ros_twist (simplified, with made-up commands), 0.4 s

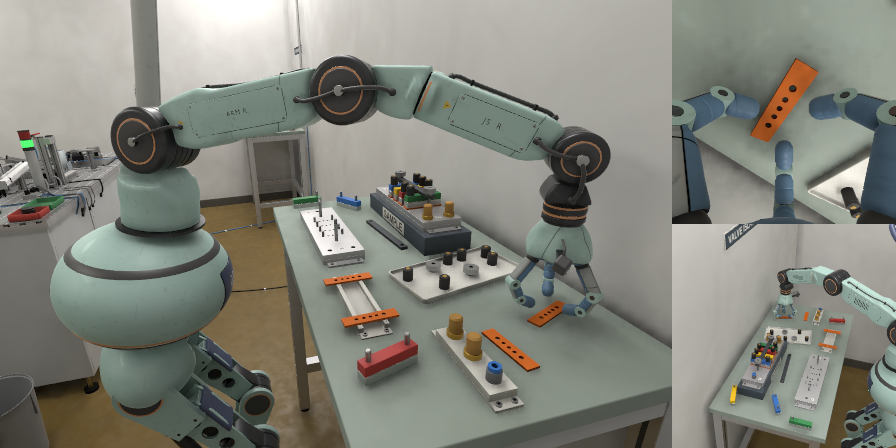R 582 -345 17, -1 1 -100, -35 94 1, 47, tips 0 -32 133, 27 16 133, -27 16 133. Base. Camera 116 -816 390, 21 91 -35, 97 -24 -4

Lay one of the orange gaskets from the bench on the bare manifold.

twist: {linear: {x: -0.002, y: 0.003, z: -0.024}, angular: {x: 0.00, y: 0.00, z: 0.02}}
gripper: {position: 0.047}
thumb: {thumb_x: 0.000, thumb_y: 0.000, thumb_z: 0.000}
index: {index_x: 0.000, index_y: 0.000, index_z: 0.000}
middle: {middle_x: 0.000, middle_y: 0.000, middle_z: 0.000}
cmd_vel: {linear: {x: 0.000, y: 0.000}, angular: {z: 0.000}}
